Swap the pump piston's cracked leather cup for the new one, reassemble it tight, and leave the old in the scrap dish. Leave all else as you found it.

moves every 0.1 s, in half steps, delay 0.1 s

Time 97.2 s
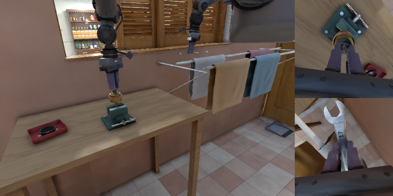C521 R575531535486599500497500600018e652429532 L463552415500600500436500423016e480457349

L499500502500612500500
L501500502500614500500e503478503
L501500502500614500500
L501500502500614500500e505474512
L501500502500612500500
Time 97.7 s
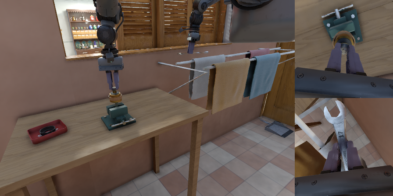C521 R575532535486599500497500600018e652429532 L463552415500600500402500520016e481451351

L501500502500614500500e501494502
L501500502500614500500
L501500502501614498500e501498498
L501500502501612498500
L501500502500612500500e501494502
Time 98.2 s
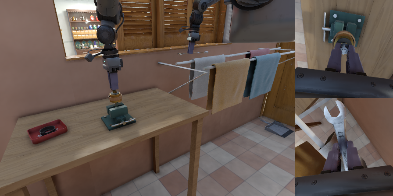C521 R575531535486599500497500600018e652429532 L463552415500600500472500596016e481449352

L501500502500614500500e499504496
L501500502500614500500
L502500501500612500500e499504496
L502500501501614498500
L502500501501614498500e499502498
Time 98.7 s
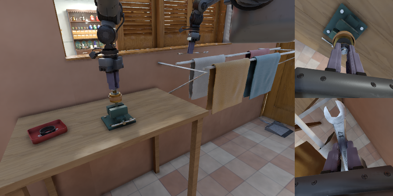C521 R575531535486599500497500600018e652429532 L463552415500600500571500570016e481449351

L502500501500614500500
L502500501500612500500e500500500
L502500501500612500500e499506496
L502500501501614498500e499506496
L502500501501614498500
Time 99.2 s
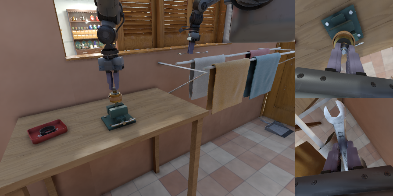C521 R575531535486599500497500600018e652429532 L463552415500600500595500470016e481450351

L500500500500606500518
L500500500500572500500
L500500500500532500500
L500500500500510500500
hold
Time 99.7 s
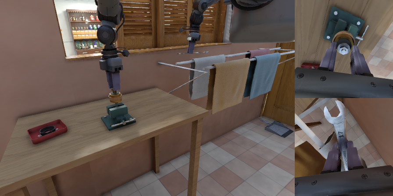C521 R575531535486599500497500600018e652429532 L463552415500600500565500424034e482447352

hold
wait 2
L500500500500452500500
L500500500500404500500
L500500500500388500500
L500500500500386500500
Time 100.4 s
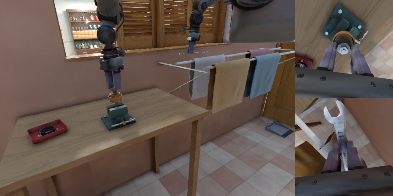C521 R575531535486599500497500600018e652429532 L463552415500600500592500461034e481451350

L500500500500384500500
L500500500500386500500
L500500500500386500500
L500500500500386500500e498514493
L500500500500386500500e500498500
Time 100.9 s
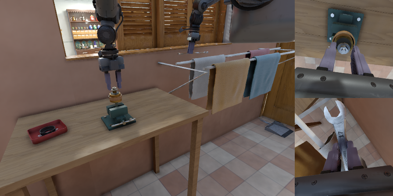C521 R575531535486599500497500600018e652429532 L463552415500600500577500564034e480457348

L499500502500386500500e500498500
L499500502500386500500e500500500
L500500500500386500500e501496504
L500500500500386500500
L500500500500386500500e500498500
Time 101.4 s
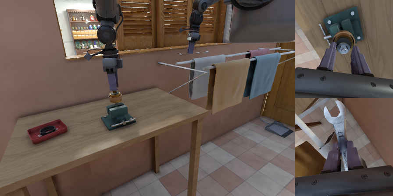C521 R575531535486599500497500600018e652429532 L463552415500600500479500598034e480457348

L500500500500386500500
L499498502500386500500e499502502
L501502498501386498500e501492502
L500500500500386500500
L500500500500386500500e500502500
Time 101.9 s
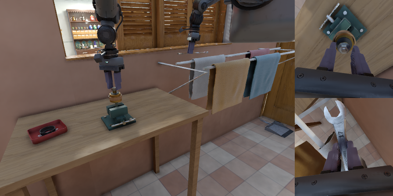C521 R575531535486599500497500600018e652429532 L463552415500600500404500527034e480457348

L500500500500386500500e500500500
L500500500500386500500e500498500
L500500500500386500500e500498500
L500500500500386500500e499506502
L500500500500392500475
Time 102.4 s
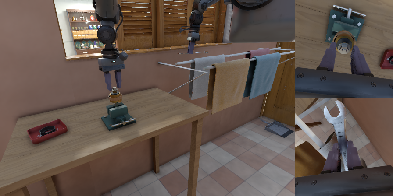C521 R575531535486599500497500600018e652429532 L463552415500600500432500427034e480457348

L500500500500428500500
L500500500500468500500
L500500500500490500500
L500500500
hold
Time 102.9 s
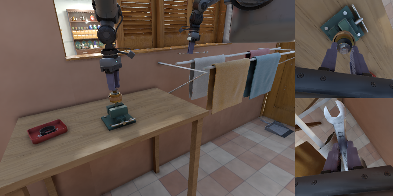C521 R575531535486599500497500600018e652429532 L463552415500600500471500404017e480459348

hold
hold
hold
L501500502500548500500e501486502
L501500502500596500500
L501500502501612498500e503478505
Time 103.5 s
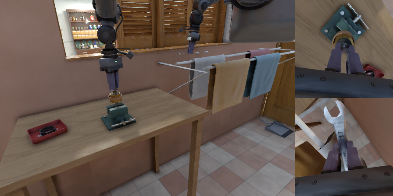C521 R575531535486599500497500600018e652429532 L463552415500600500439499421016e480457349

L501500502501614498500
L501500502500616500500
L501500502500614500500e504476507
L501500502500614500500
L501500502500614500500
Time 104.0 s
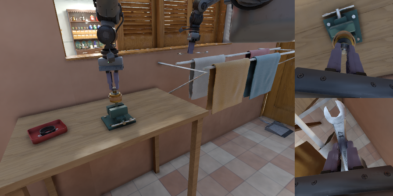C521 R575531535486599500497500600018e652429532 L463552415500600500401500517016e481451351

L501500502500614500500
L501500502500614500500e502492501
L501500502500616500500
L501500502501616498500e500500500
L501500502501614498500
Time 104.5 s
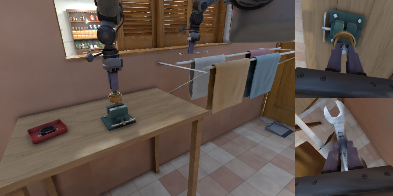C521 R575531535486599500497500600018e652429532 L463552415500600500470500595016e481449352

L501500502500614500500e499504496
L501500502502614501500
L501500502500614500500e499506498
L501500502500614500500
L501500502501614498500e499502496
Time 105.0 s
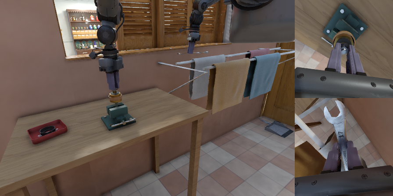C521 R575531535486599500497500600018e652429532 L463552415500600500570501571016e481449352

L502500501501614498500
L502500501500614500500e500500500
L501500502500614500500
L501500502501614498500e499504498
L501500502501614498500
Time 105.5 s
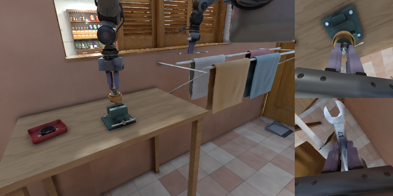C521 R575531535486599500497500600018e652429532 L463552415500600500595500470016e481449352

L502500501501606498518
L502500501500572500500
L501500502500534500500
hold
hold
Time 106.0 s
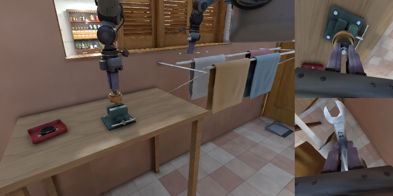C521 R575531535486599500497500600018e652429532 L463552415500600500564500423025e482447353

L500500500
hold
hold
hold
L500500500500452500500
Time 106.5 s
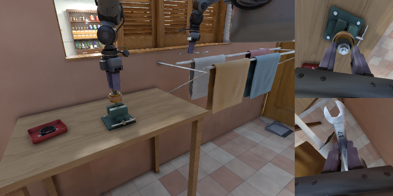C521 R575531535486599500497500600018e652429532 L463552415500600500565500424034e482447353

L500500500500404500500
L498500499500388500500
L500500500500388500500
L500500500500388500500
L500500500500388500500
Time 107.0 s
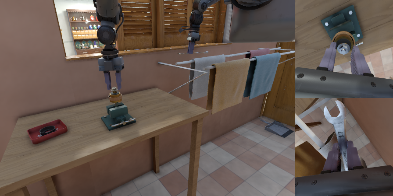C521 R575531535486599500497500600018e652429532 L463552415500600500599500513034e480454350

L500500500500386500500
L500502500500386500500e498518493
L500500500500386500500e500500500
L500500500500388500500e501496504
L499500502500388500500
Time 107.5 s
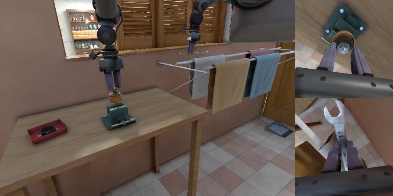C521 R575531535486599500497500600018e652429532 L463552415500600500535500594034e480457349

L500500500500386500500e501496498
L500500500500386500500
L500498500500388500500e500500500
L501502498500388500500e500500500
L499498502500386500500e499502502
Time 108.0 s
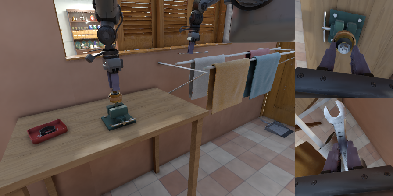C521 R575531535486599500497500600018e652429532 L463552415500600500434500575034e480457348

L500500500500386500500e501496504
L500500500500388500500
L500500500501388498500e500500500
L500502500501386498500e501492504
L499498502500386500500
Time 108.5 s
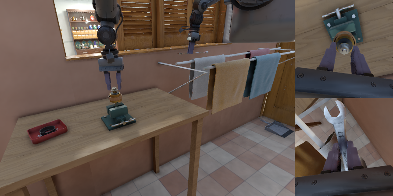C521 R575531535486599500497500600018e652429532 L463552415500600500403500476034e480457349

L500500500500386500500e500500500
L501502498500388500500
L500500500500394500475e499508496
L500500500500428500500
L499498502500468500500
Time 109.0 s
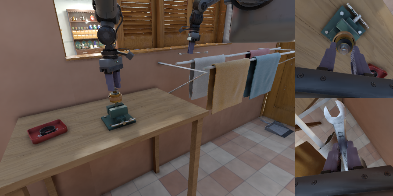C521 R575531535486599500497500600018e652429532 L463552415500600500462500407034e480458348

L500500500500490500500
hold
hold
hold
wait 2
L502500501500544500500
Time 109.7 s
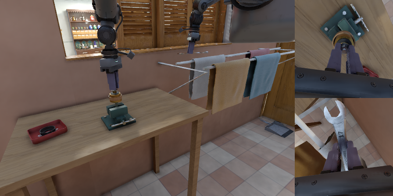C521 R575531535486599500497500600018e652429532 L463552415500600500467500406016e480459348

L501500502500590500500e502486509
L501500502500604500500
L501500502500604500500e504476509
L502500501500606500500
L501500502500606500500
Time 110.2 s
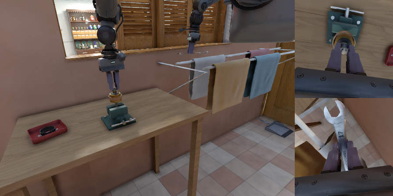C521 R575531535486599500497500600018e652429532 L463552415500600500404500471016e481454349

L501500502500606500500
L501500502500606500500e504478507
L501500502500606500500
L501500502500606500500e501494502
L501500502500606500500
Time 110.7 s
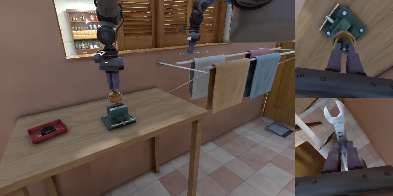C521 R575532535486599500497500600018e652429532 L463552415500600500425500566016e481450351

L501500502500604500500e499506498
L501500502500604500500
L501500502500606500500e500500500
L501500502500606500500
L501500502500606500500
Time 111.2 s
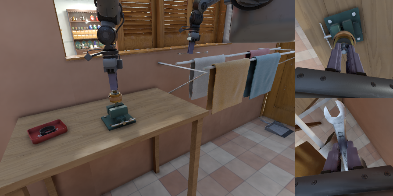C521 R575531535486599500497500600018e652429532 L463552415500600500515500599016e481450351

L501500502500606500500e499502496
L501500502501606498500
L501500502501604498500e499502496
L501500502500604500500
L501500502500606500500e500498500
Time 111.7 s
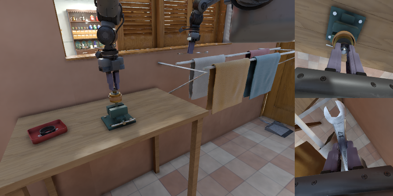C521 R575531535486599500497500600018e652429532 L463553415500600500591500541017e481449352

L502500501501600498500e498510493
L502500501501564498500
hold
hold
hold
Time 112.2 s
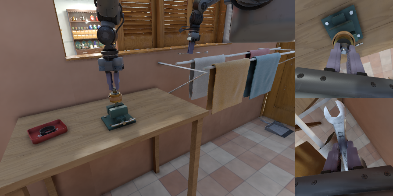C521 R575531535486599500497500600018e652429532 L463552415500600500600500494018e481450351

L500500500500500500516
hold
hold
hold
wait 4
L500488500
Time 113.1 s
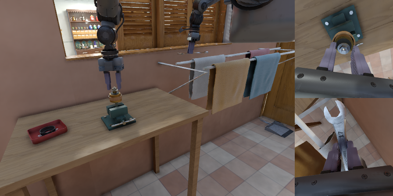C521 R575531535486599500497500600018e652429532 L463552415500600500600500494034e481450351

L500462500
L500446500
L500444500
L500460500
L500482500
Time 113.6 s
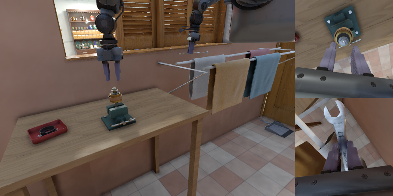C521 R575531535486599500497500600018e652429532 L463540415500600500600500495034e483444349

hold
hold
L500500500
B499501505
B497502519
B495504536
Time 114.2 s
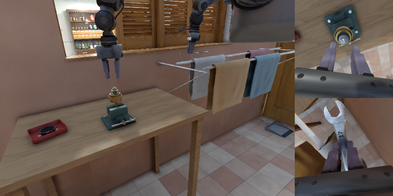C521 R574531534486599500496500600018e649429532 L463540413500600500600500496034e485444346

B494505550
B493506557
B492506554
B494504543
B496502526
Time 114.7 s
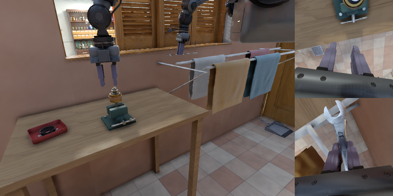C521 R552532522487599497477500597018e625429535 L466540382500600500599500515034e500444320

B498501512
B499502515
B497504532
L499500496500500500500 B495507548
L499500496 B494508556
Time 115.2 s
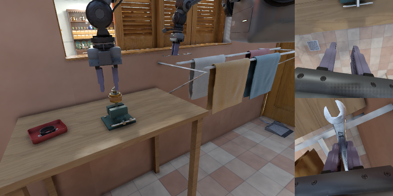C521 R541531515487599496468500595018e612429534 L469540367500600500597500524034e510444307

B494507555
B494506545
B496504529
B499502513
B499502514
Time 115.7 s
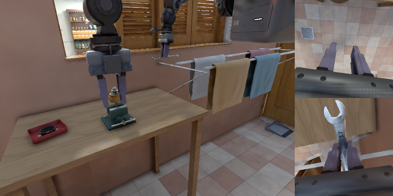C521 R525532499488599494453500588018e594429530 L479540341500600500592500540034e526444291

B498504529
B497507546
B496509555
B495509556
B496507548
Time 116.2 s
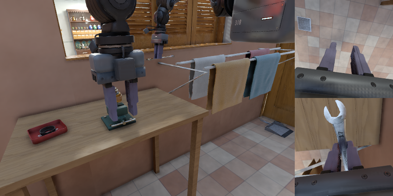C521 R512531482489599492440500580018e574429523 L489540319500600500585500553034e546444276

B497505534
B499502516
B500502512
B499504524
B498507542
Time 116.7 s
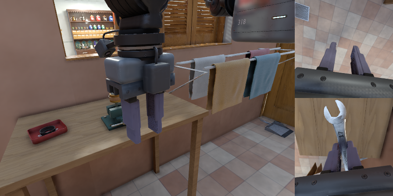C521 R504531470490599491432499574018e562429517 L498540306500600500579500561034e559444268

B498509553
B498510556
B498509550
B498506536
B499503517
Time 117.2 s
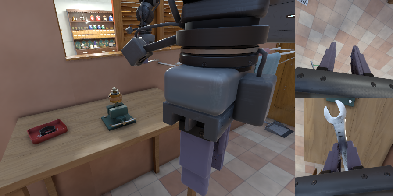C521 R494532444492599489420500559018e542429501 L519540281500600500566500575034e585444257

hold
L499500504
hold
hold
hold
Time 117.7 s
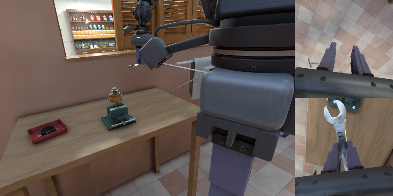C521 R493531442492599489419500558018e541429501 L521540280500600500565500576034e585444256

hold
R474510503500486500500 L488502526506504502540
R444524507500468500500 L476502553512506503540
R416534511500454500500 L461502583517510507540
R399542512500444500500 L454502601520514510540
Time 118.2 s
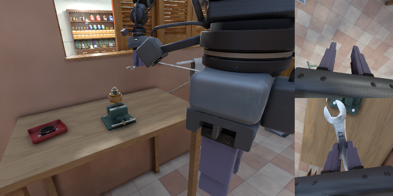C521 R485535443494599488410500544018e533431497 L517540288498600506567497574034e582446258

R390548514500440500500 L452506609524514511540
R390548512499438502500 L451504611524514511540
R402546501499440502500 L451502611524514511537e461520528
R421542483499448502500 L451502611524512511500
R462530466499468502500 L452502609523512513500
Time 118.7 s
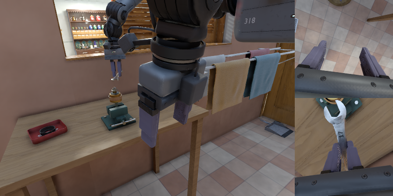C521 R457548445502599487401501489018e512435476 L504541318491596528577489562077e571452265

R500516458499486502500 L452504609523514515500
R510506472 L451504611523514515500
L451502611523512515500
L451500611523512515500
L451502611522510517500
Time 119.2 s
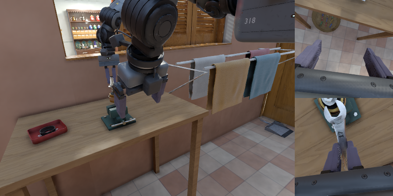C521 R455552438503599487402500479018e510436473 L491542349484586549586488550094e561462275

L452502609522510517500
L450502608522510517500
L450500608522510519500
L450500608520510518500
L452500607520510518500
